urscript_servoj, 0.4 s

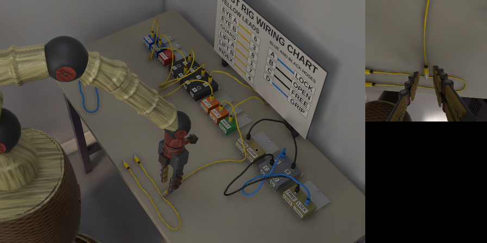R joints -1 -2 79 67 -6 42 153, 499 -14 58, -11 -7 -99, 54 -84 0, 33. Torso joints 306. Base. Camera 378 -916 1502, 11 62 -78, 99 -17 1
servoj([-0.0119, -0.0273, 1.3860, 1.1614, -0.1074, 0.7344, 2.6720])
rq_move(192)
set_torso([0.306])
set_base([0.000, 0.000, 0.0000])

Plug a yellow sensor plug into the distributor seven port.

servoj([-0.0140, 0.0078, 1.3900, 1.1404, -0.1109, 0.7178, 2.6776])
